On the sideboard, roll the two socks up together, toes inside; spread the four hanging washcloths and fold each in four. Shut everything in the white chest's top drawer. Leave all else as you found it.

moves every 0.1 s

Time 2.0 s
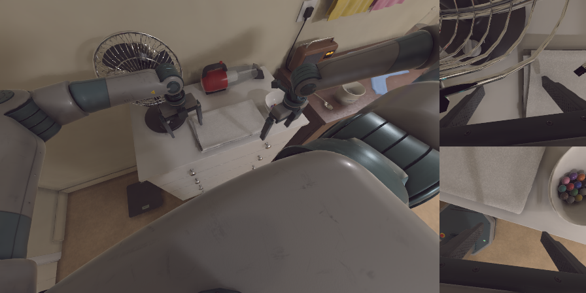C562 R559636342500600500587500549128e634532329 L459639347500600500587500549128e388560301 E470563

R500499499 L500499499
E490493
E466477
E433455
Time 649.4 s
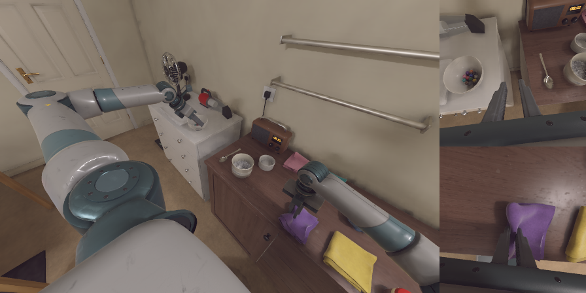C542 R577659318506600494566491425012e615595248 L472611426543582538566500425026e378547345 E548542

R504479495
R505480495501500501500e509487498
R504481494501500501500e512480498
R504480494502500501500e514477497
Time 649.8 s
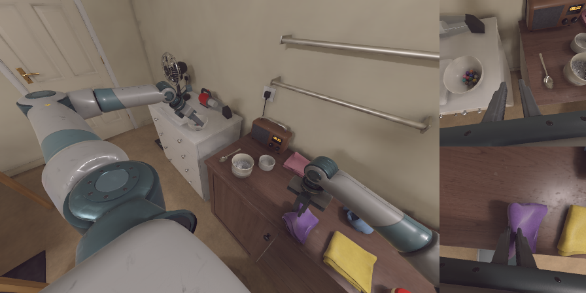C542 R579652317505600495566493425012e618591247 L472611426543582538566500425026e378547345 E548542

R504482494501500502500
R503486495
R502491496
hold
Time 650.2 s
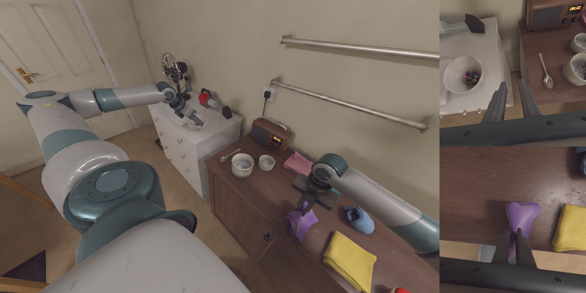C542 R580647315504600496566494425012e622586246 L472611426543582538566500425026e378547345 E548542

hold
hold
R500499498501500500500
R500497498 L500499497500500500529
R501492495 L499503492
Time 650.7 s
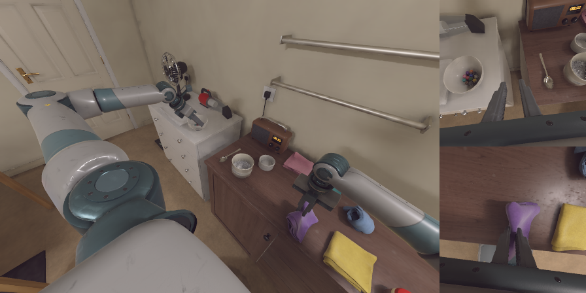C542 R580647315504600496566495425012e622586245 L472611426543582538566500425041e378547345 E548542

R502484492 L498507486501500499500
R504475488501500501500e513477494 L496513479
R505469485e517469492 L495517473502500498500
R506465483501500502500e517469490 L495519469502500498500
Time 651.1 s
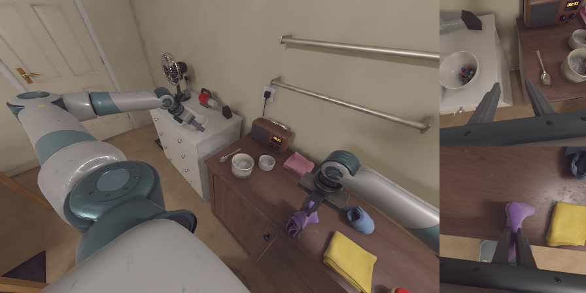C542 R582639312503600497566496425012e626580243 L470616420544581539566500425055e375547341 E548542

R506464482501500502500e517469488 L494520468502500498500
R506463482501500502500e516465488 L495519468502500498500
R506464482e515468487 L495520468501500498500
R506464482501500501500e513474486 L495520468501500498500
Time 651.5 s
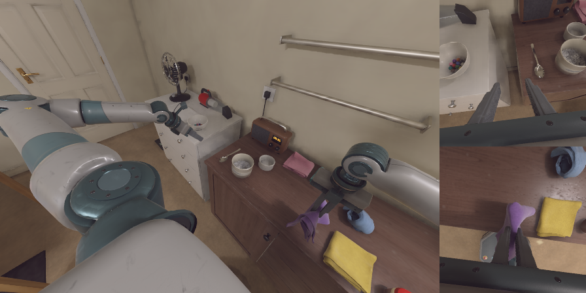C542 R584626306502600499566498425012e632568238 L468624409546579541566500425055e370546334 E548542

R507465481501500502500 L496521468501500498500
R509468477 L499521469502500498500
R511472473e515477475 L503522469502500498500
R513478470e515472472 L507522470502500498500e495516495
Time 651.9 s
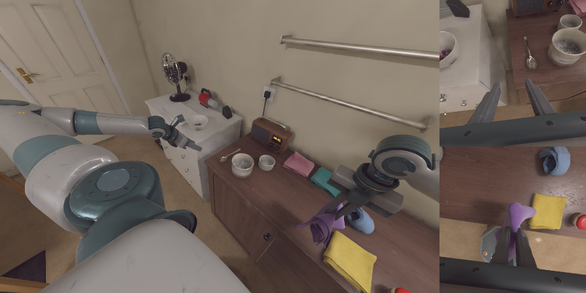C542 R587615299500600500566500425012e637560231 L468632398548577543567500425055e367547330 E548542

R515482467e515476468 L510522471502500498500e497520496
R515486465e514486466 L512522473501501498500e499522498
R515487464 L513521474501501498500e501522500
R516488464500500500500 L513521474501500498500
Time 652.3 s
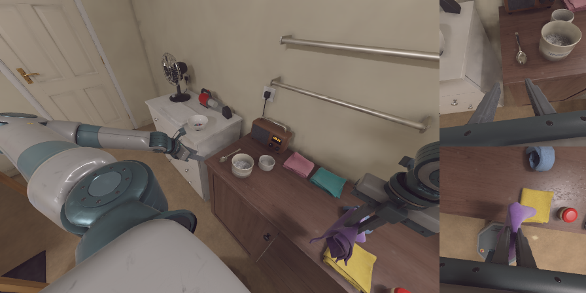C542 R592609287500600501566500425012e642554219 L472640388550575544566500425055e366555328 E548542

R516488464 L513522473501500498500
R516487464 L513521473502500498500
R515488464 L513521474
R514489468 L511519477501500499500e504519503
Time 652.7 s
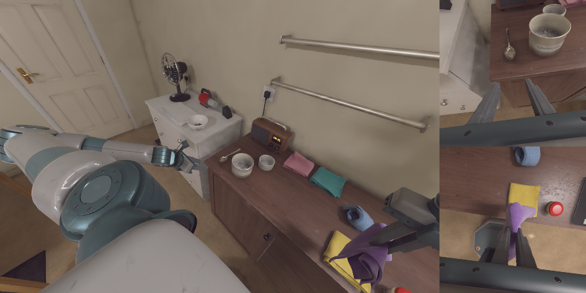C542 R598605274500600501566500425012e645551205 L476648379551573546567500425055e367564327 E548542

R512491472 L509516481501500499500e513495523
R511492475 L508514482501500499500e523475542
R509493478 L508513483e528470549
R508494482 L508511486500501499500e527478542
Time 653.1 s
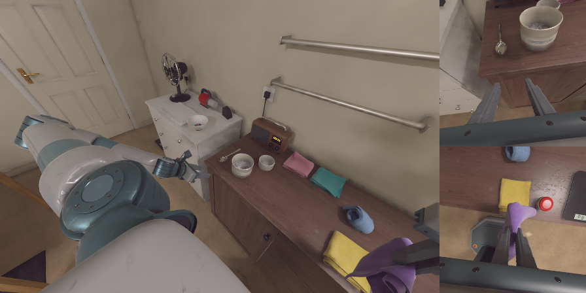C542 R602602265500600501566500425012e647550194 L479654373552571547567500425055e373560338 E548542

R505496488 L506506491e519490526
L503502494500500499500e510496513
hold
hold
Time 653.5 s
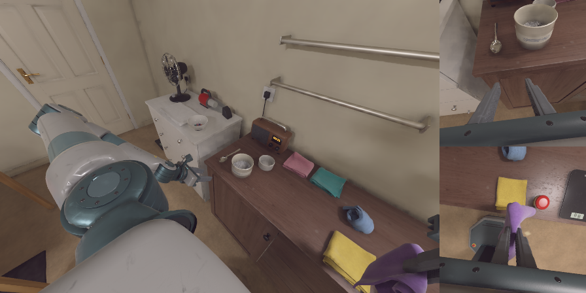C542 R603601262500600500566500425012e647549191 L480656371553571547566500425055e377557345 E548542

hold
hold
hold
hold
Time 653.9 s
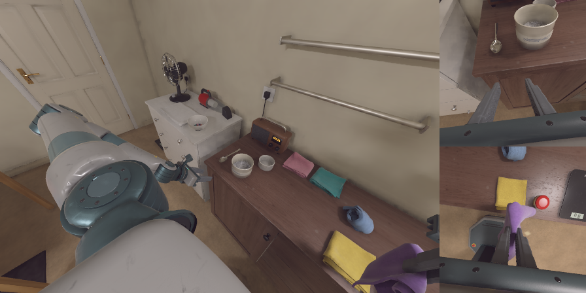C542 R603601262500600500566500425012e647549191 L481656371553571547566500425055e377557345 E548542

E488501
E462505
E429510
E399514
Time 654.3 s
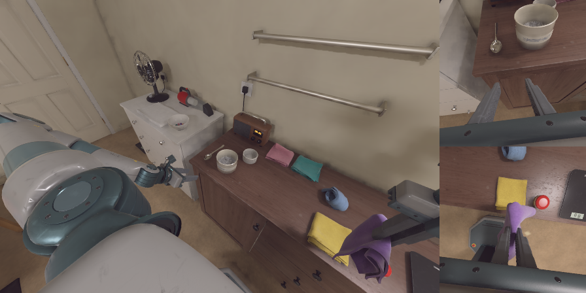C543 R595601282500600500579500439012e651549221 L454656366543571556579500439055e358557321 E537543

E382517
E382516
E401514
E434509
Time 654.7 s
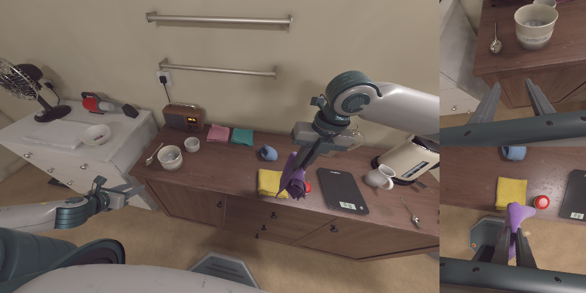C547 R559600323500600500598500483012e638548295 L396655331512571569599500483055e331556247 E510547

hold
hold
R501499498500500501500
hold
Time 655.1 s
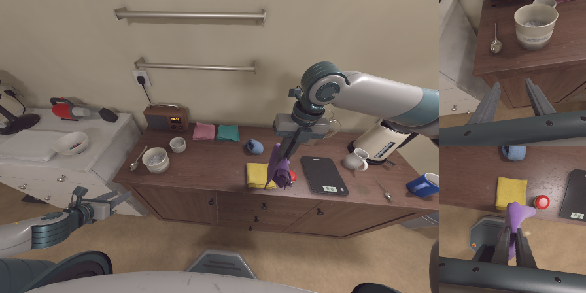C548 R552599328500600500600500490012e633547305 L388654324507571570600500491055e331555234 E505548

hold
hold
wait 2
B500502500
B499505500
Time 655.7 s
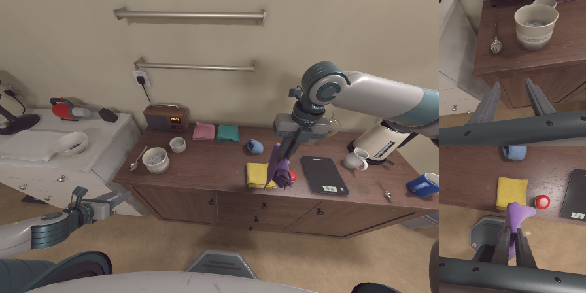C548 R552599328499600500600501490012e633548305 L388654323507571570600500491055e331555234 E505548

B499510500
R499499499 B499515500
B498520500
B497524500
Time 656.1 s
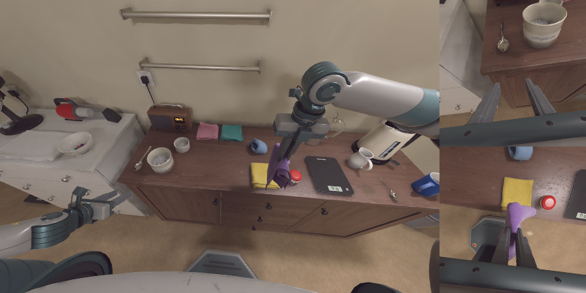C548 R552599328499600500600501490012e634548305 L388654323507571570600500491055e332555234 E505548

B497529500
B497533500
B496537500
B496541500
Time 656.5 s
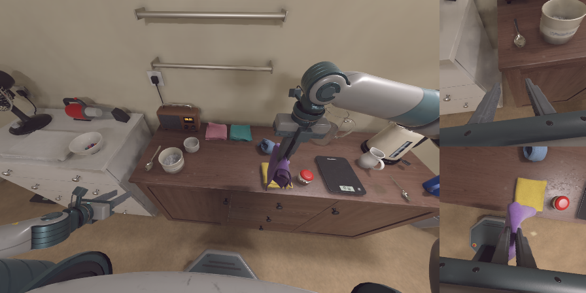C548 R552599328499600500600501490012e635548305 L388654323507571570600500491055e333555234 E505548

B495546500
B495549501
B495552501
B494556500
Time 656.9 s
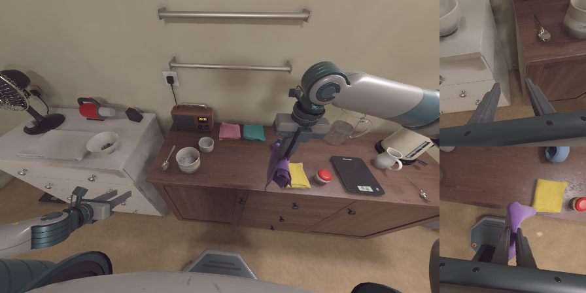C548 R552599328499600500600501490012e636548305 L388654323507571570600500491055e334555234 E505548

B494559500
B494561500
B494564500
B493566500
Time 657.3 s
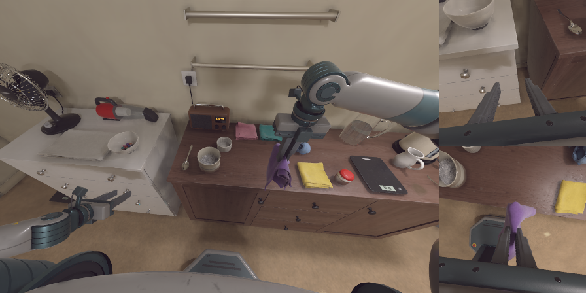C548 R552599328499600500600501490012e636548305 L388654323507571570600500491055e334555234 E505548

B493568501
B493570501
B493571500
B492572500
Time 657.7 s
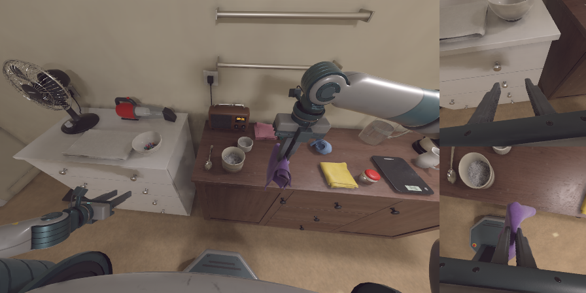C548 R552599328499600500600501490012e637548305 L388654323507571570600500491055e335555234 E505548

B492573500
B493573500
B493573500
B492572501
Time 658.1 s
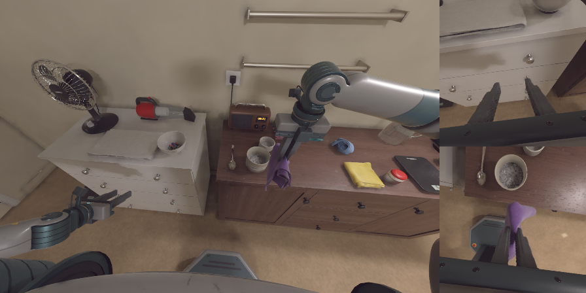C548 R552599328499600500600501490012e637548305 L388654323507571570600500491055e335555234 E505548

B492572500
B493571500
B493570500
B493568501
